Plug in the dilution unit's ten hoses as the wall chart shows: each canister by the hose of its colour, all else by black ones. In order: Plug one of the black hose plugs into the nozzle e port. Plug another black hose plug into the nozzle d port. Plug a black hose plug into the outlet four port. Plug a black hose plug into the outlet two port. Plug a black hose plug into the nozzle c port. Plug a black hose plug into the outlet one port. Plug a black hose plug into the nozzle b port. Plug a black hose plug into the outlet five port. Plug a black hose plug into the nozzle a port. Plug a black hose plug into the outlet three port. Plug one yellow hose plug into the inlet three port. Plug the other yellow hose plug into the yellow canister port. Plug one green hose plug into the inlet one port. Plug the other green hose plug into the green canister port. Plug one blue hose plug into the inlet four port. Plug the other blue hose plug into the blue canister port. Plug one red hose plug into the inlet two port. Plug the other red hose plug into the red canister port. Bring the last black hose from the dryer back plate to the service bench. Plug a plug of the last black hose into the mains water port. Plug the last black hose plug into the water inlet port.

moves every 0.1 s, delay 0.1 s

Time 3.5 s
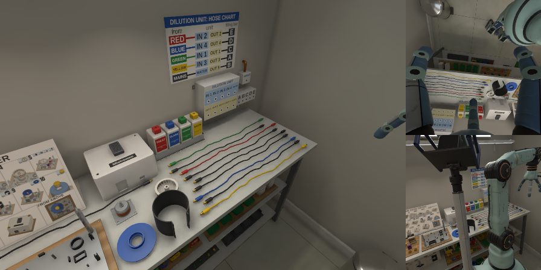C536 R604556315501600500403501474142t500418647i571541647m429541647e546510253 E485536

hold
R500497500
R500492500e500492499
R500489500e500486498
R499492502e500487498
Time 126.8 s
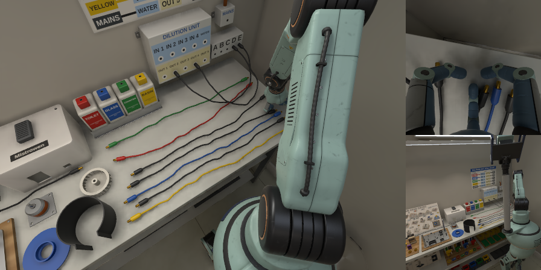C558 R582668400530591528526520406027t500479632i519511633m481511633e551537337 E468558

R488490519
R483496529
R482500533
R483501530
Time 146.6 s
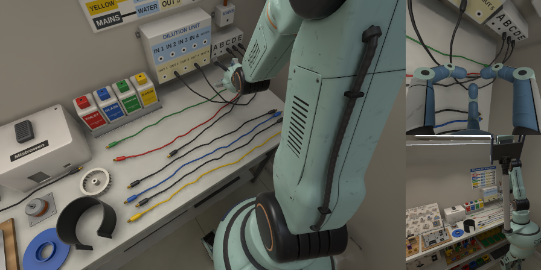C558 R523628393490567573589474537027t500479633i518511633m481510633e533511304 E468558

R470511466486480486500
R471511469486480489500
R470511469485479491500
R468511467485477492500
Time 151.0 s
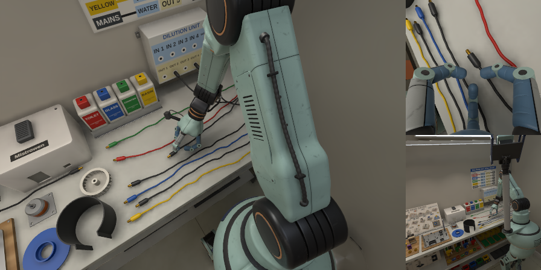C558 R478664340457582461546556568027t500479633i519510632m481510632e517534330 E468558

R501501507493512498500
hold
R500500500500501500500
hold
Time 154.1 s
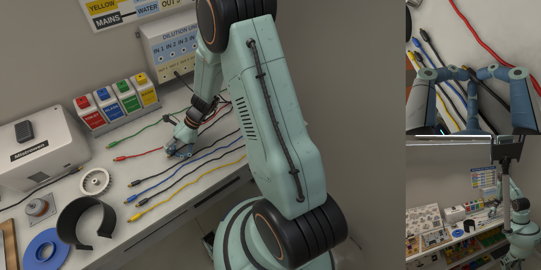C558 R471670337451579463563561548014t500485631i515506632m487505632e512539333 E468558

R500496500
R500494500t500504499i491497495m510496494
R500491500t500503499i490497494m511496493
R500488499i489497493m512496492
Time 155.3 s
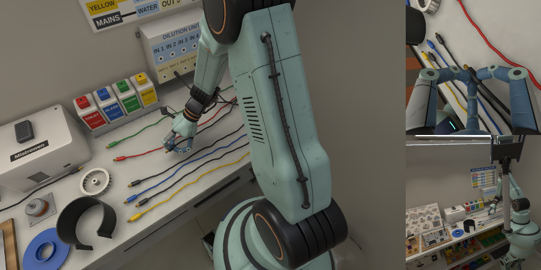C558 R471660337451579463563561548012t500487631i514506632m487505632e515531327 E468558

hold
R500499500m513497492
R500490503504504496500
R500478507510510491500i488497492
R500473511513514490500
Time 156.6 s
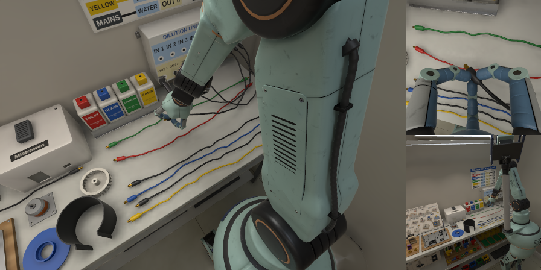C558 R471638358465590525593530520012t500487631i514506632m488505632e521511300 E468558

R499487528512519502500
R500490528512519503500i488497491m513499491
R500492529512519504500
R499495530512519505500
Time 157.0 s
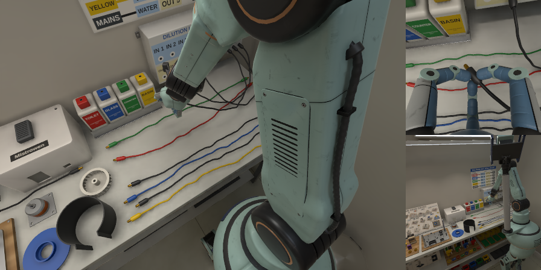C558 R471632371473583549595532497012t500487631i514507632m488505632e520511298 E468558

R498497532512519506500t500500501i487497491
R497501532511518506500
R495505532511517507500
R493509531512517508500
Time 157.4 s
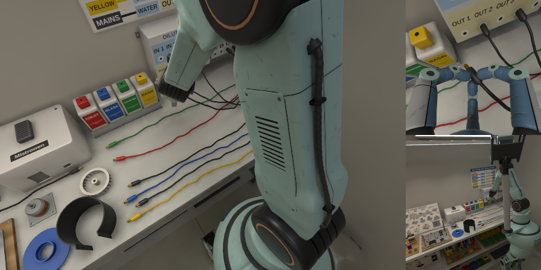C558 R471631386482570569587544478013t500487631i515507632m488505632e514515303 E468558

R491513529513516509500
R490516525512513508500
R490516520509509507500
R493513515506505504500
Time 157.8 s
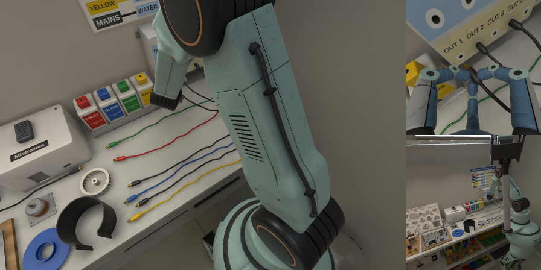C558 R467636398491556582575559469013t500487631i515507632m488505632e504525312 E468558

R494511511i487496491
R496507506m514499491
R499502502500500500500
hold
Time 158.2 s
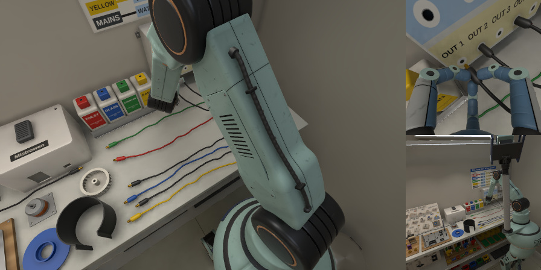C558 R465639402492553585572562469013t500486632i515507632m488505632e499531317 E468558

hold
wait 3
R499501500
R497501502
R495500505499500499500
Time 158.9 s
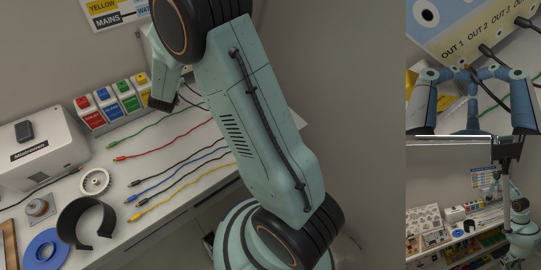C558 R465639402492553585572562469013t500486632i515507632m488506632e499531317 E468558

R496500506
R497500506
R497499505502498501500
R497499503504496503500
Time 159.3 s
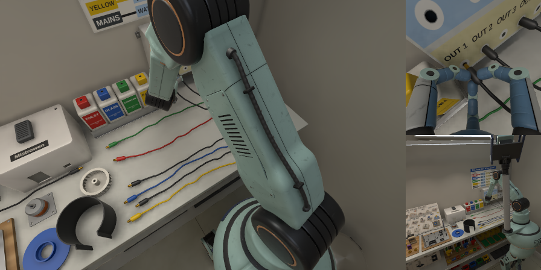C558 R463640405492554584573561468013t500486632i515507632m488506632e498532318 E468558

R498499502
hold
R499499501501500500500t500504496i489495493m510495493
hold
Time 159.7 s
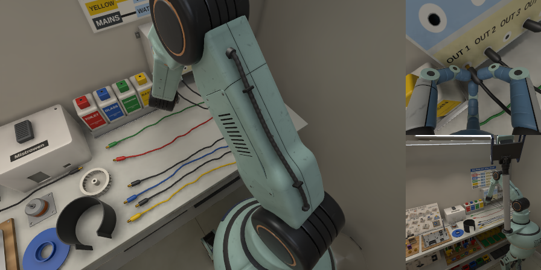C558 R462639406488551585572564472013t500487632i515507632m488507632e499533319 E468558

Rt500503497
Rt500501500
hold
Rt500501500i487495492m513495491
R498499503502498502500t500503498i484493489m516494488
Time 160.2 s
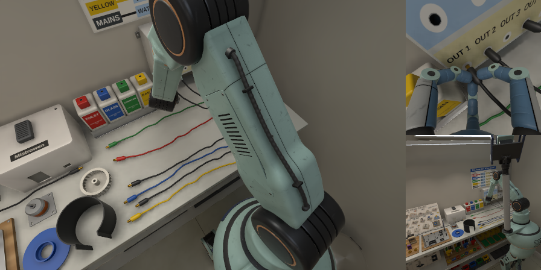C558 R462639405488550586572564473011t500489629i515507632m488506632e499533319 E468558

R497499504504496503500m516493488
R496499504
R496499505502499501500t500503499m517493487
R496500505
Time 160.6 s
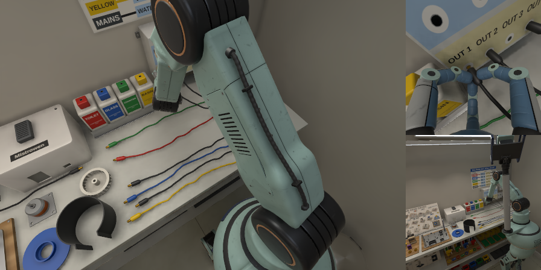C558 R462639406484547587571566477011t500490628i515506632m488505632e499534320 E468558

R497500504t500502500i484493488m517494487
R497499504
hold
Rm517495487
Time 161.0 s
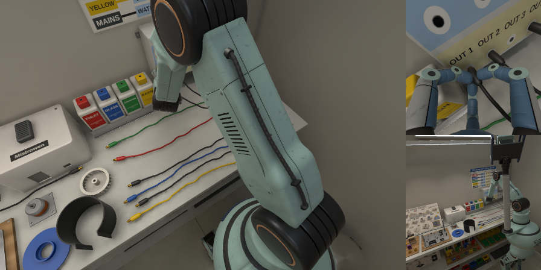C558 R461639407484546587571567478011t500490628i515507632m487505632e498534321 E468558

Rt500501501
Ri487495492m513495491
Rt500501500i495498497m505498497
Rt500499500i501500500m499500500
Rt500496500i503501500m497501500
Rt500495500i503502500m497502500
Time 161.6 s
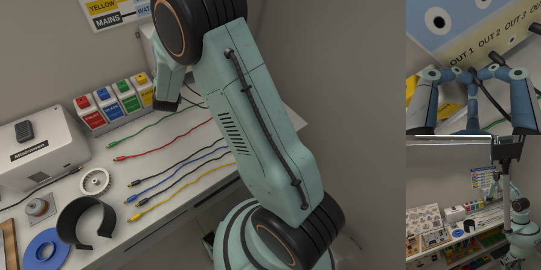C558 R461639407484546587571567478011t500490628i515507632m487506632e498534320 E468558

hold
Ri501501500
Rt500497502i499500500
R500500500501499500500t500497502i499499500
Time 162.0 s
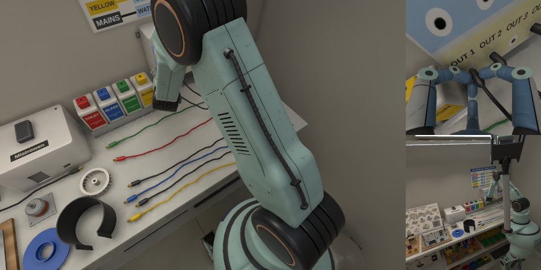C558 R461639407483546587571567479017t500487627i518509632m484507632e498534321 E468558

R502501498506495500500
R505502496511491500500t500497501
R506503494514490501500t500498501i500501500m499501500
R506502493515489502500t500498502m499502500
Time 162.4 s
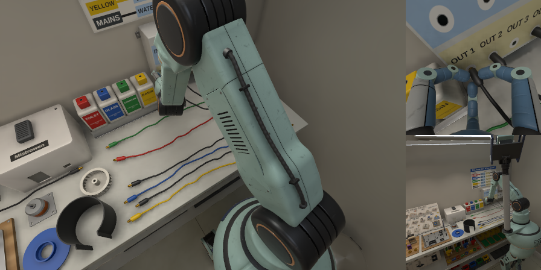C558 R462639407477538590572568490019t500485629i517508632m484508633e499536322 E468558

R505502493514488502500t500498503
R506502494514489501500t500498502
R506503494515489502500t500498502i500501501
R505502494514489502500
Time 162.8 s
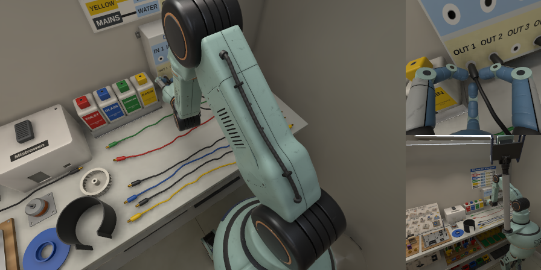C558 R464639404461518591570569516022t500482632i517509632m483509633e500544330 E468558

R504501496509493501500
hold
hold
R500501500
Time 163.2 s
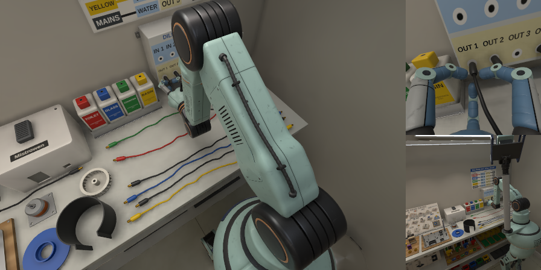C558 R465639402452505588567567532023t500481633i517510633m483509633e501550335 E468558

hold
hold
Rt500505500i495497500m504498500
hold
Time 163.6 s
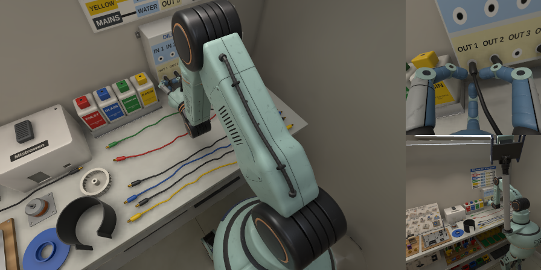C558 R465639402452505588567567533023t500481633i517510633m483509633e501550336 E468558

Rt500505500m504498500
Rt500504500i495497500m505498500
Rt500504500i495497500m504498500
Rt500504500m504497500
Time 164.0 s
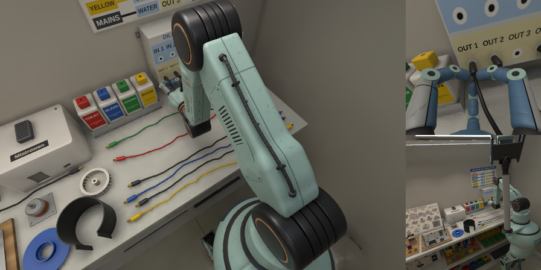C558 R465639402452505588567567533009t500488633i510506633m489507633e501550336 E468558

Rt500505500i495497499m504497500
Rt500505500i495497499m505497500
Rt500505500i494497499m505498499
Rt500505500i498500499m501500499
Rt500506499
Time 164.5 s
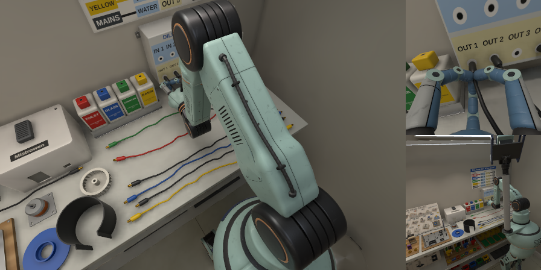C558 R465640402452505588567567533003t500493634i508504635m490505634e501550336 E468558

Rt500503498i494497496m505498497
Rt500505496i490494493m510494494
Rt500507493i486491489m514492490
R499500502t500508493i486491489m514492490
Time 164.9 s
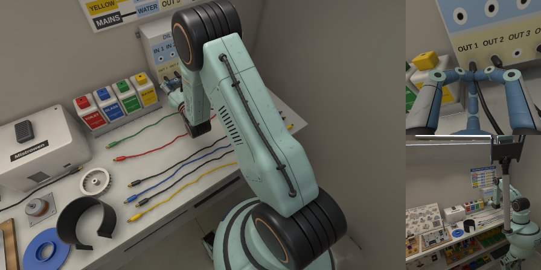C558 R465639402452505588567567533002t500494633i508505634m490505634e501550336 E468558

R497500504
R496500506
R495500508
R494500509
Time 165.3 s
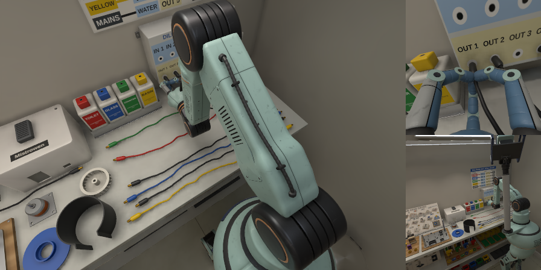C558 R464639403452505588567567532001t500494632i508505633m491505633e501551336 E468558

R493500511
R492499512
R491499514m513493492
R491500514
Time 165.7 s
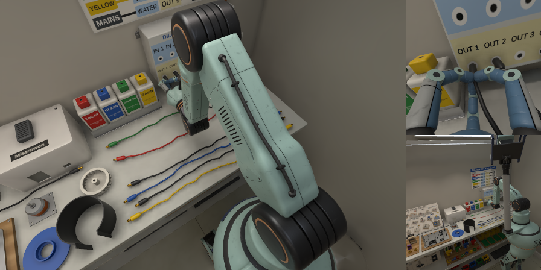C558 R463639405452505588567567532001t500494631i508505632m491504632e501551337 E468558

R490500514
R490501515
Rt500508497i487492493
Rm512493494
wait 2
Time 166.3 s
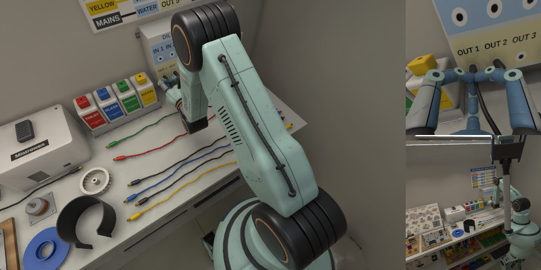C558 R462639406452505588567567532001t500494630i508505631m491505630e500551337 E468558

R496501506t500506498i489493495m510494495
R500501500t500497501i497498499m502499499
R501501498t500488501i507504500m494504501
R501500498t500485502i511506501m491506502
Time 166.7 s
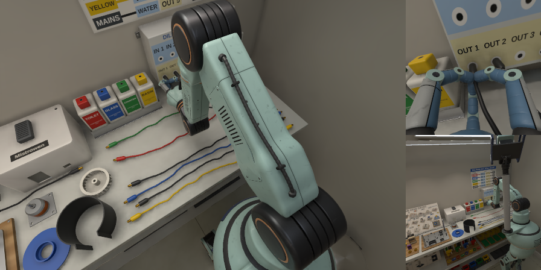C558 R464639404452505588567567532002t500493631i508505632m490504631e501551336 E468558

R501500498t500486502i511507501m490507502
R503500496t500493501
R502499494t500498500i503502500m497502500
R501496492
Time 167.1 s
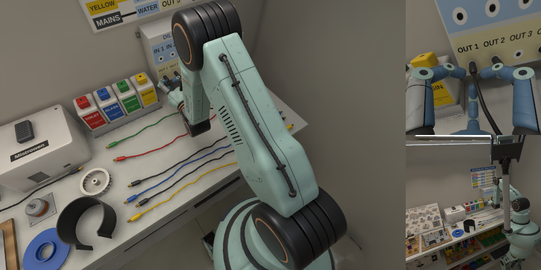C558 R465639402452505588567567532028t500478633i519511632m481511633e501550336 E468558

R500491484i499499500
R503486476500501499500m501500500
R515487473499505494500
R528492477497510489500
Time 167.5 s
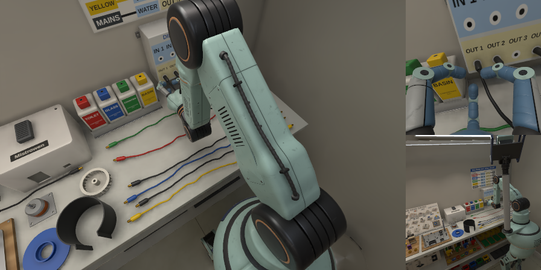C558 R466635394454506588568566531028t500478633i519511632m481511633e501546332 E468558

R537498485495515485500
R541504493494518482500
R543507497493521481500
R545508498491522482500
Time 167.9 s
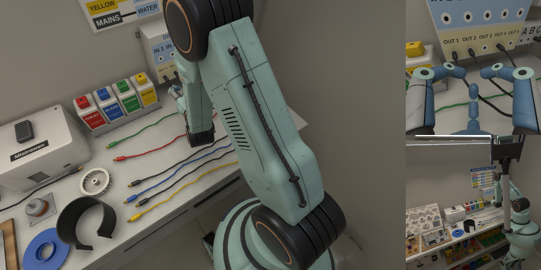C558 R483635388478522595587549509027t500478633i518511632m482511632e502536324 E468558

R545508498489522485500
R547508498488524487500
R548508499487526491500
R547508499487525495500
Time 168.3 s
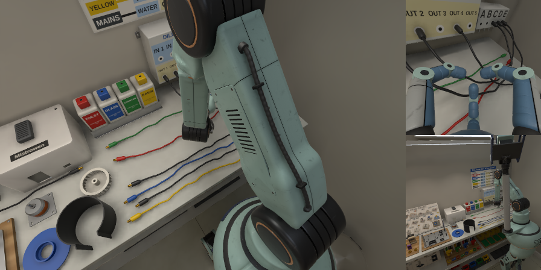C558 R505639388516538591592528472027t500478633i518511632m482511632e503531320 E468558

R546508499486525498500
R546508499486526502500
R544507500487526506500
R543507500488525509500
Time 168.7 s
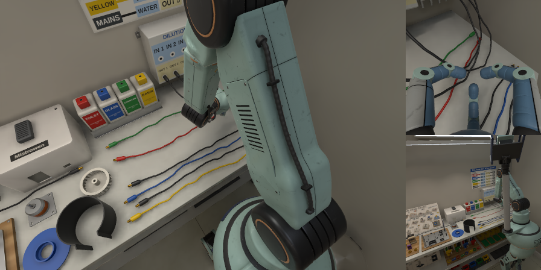C558 R526643386547554570575518436027t500478633i518511632m482511632e509527319 E468558

R543507500490525511500
R543507501492524513500
R542507500493523515500
R542507500495523516500
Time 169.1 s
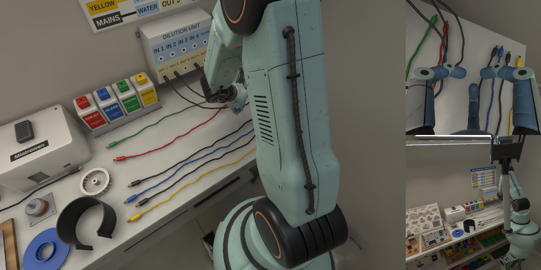C558 R546647386556572541542518411027t500478633i518511632m482511632e520525322 E468558

R542510500497522517500
R541515500498521518500
R534519501499518516500
R525522502500514513500
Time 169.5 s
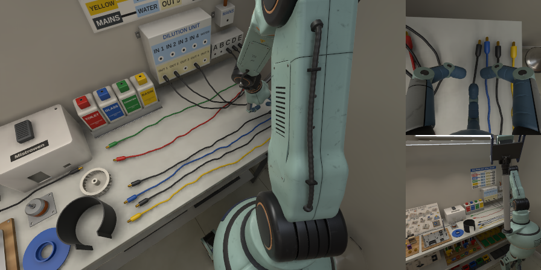C558 R563653385545587521507520402027t500478633i518511632m482511632e534525325 E468558

R515522502500509508500
R508519501500504504500
R503511500
hold
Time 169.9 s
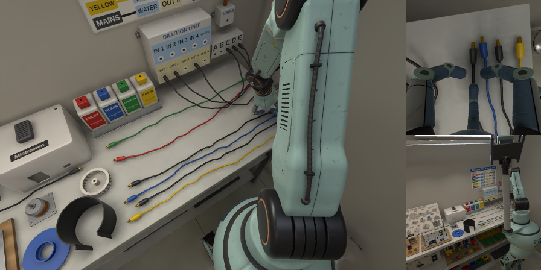C558 R569662386537592516493520402027t500478633i518511632m482511632e541530331 E468558

hold
R511502500500499500500
R521504501
R521508501501499500500
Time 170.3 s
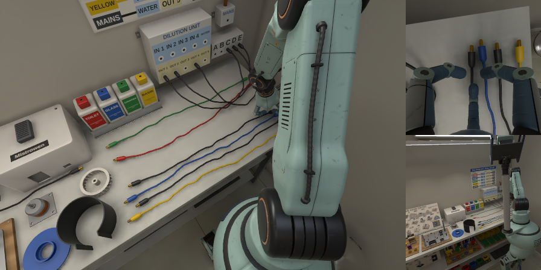C558 R573663386537592516494520402027t500478633i518511632m482511632e542530332 E468558

R516512500501499499500
R509513500
R503512501
R499507502
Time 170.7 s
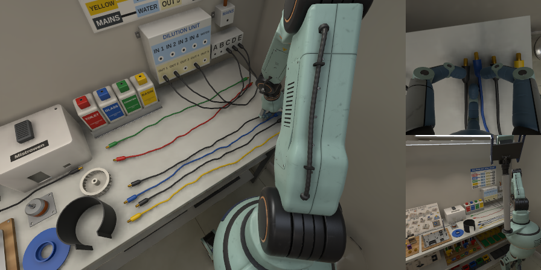C558 R578668386537591517495521402027t500478633i518511632m482511632e546534335 E468558

R497502505
R495501510
R493501515
R492501518
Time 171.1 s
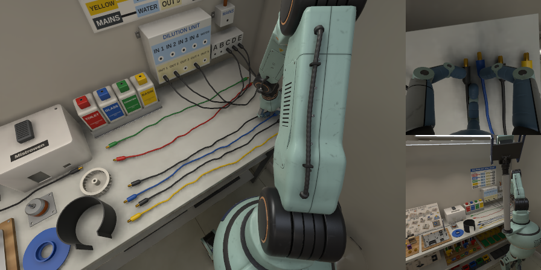C558 R577669389537591517495521402027t500478633i518510632m482511632e546536337 E468558

R493500517
R496498510m498499500
R498495502
R498489498501502500500
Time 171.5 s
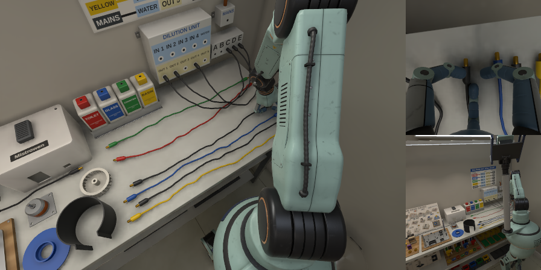C558 R574668394537591517495520402027t500478633i518510632m482511632e544538338 E468558

R497486497503505500500
R496490497506510499500m501500500
R494496497508514498500
R493499498510516498500
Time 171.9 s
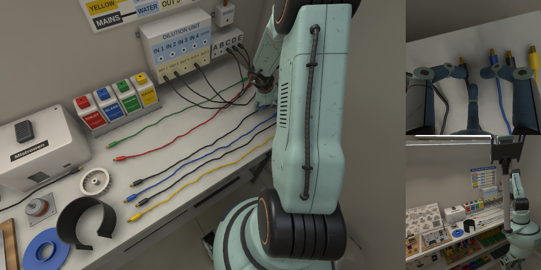C558 R573664393540590519485527405027t500478633i518510632m481510632e543534335 E468558

R493500498511516499500
R494500497511515500500
R493500498512515500500
R493501498513515500500
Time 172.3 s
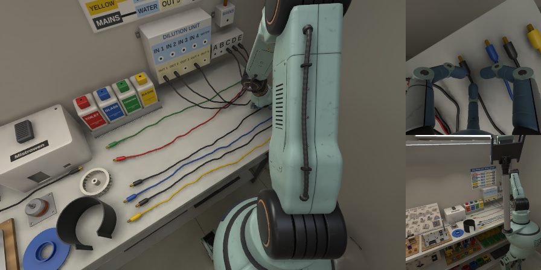C558 R570663392546586523464542417027t500478633i518510632m482510632e539534335 E468558

R493501498513514501500
R493500497513514502500
R494500497514514503500
R494501498514514504500
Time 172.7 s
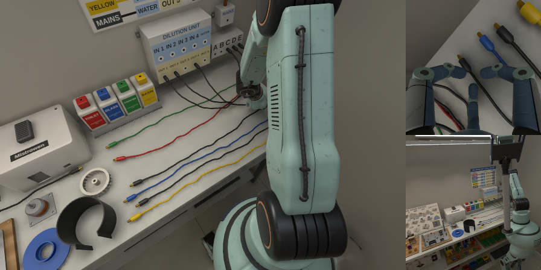C558 R567663392550581530447556437027t500478633i518510632m482510632e535534335 E468558

R494501498513512505500
R496500499509507503500
hold
R500500500
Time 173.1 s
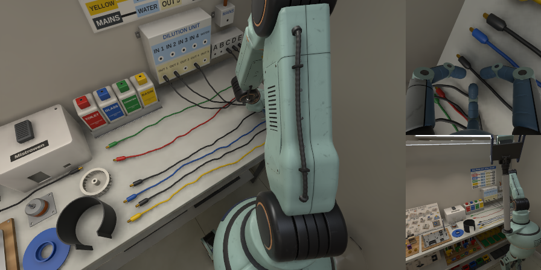C558 R565664391550579536436562454027t500478633i518510632m482510632e533534335 E468558

hold
R501500501500501500500
R507502507500503500500
R513504513500505500500
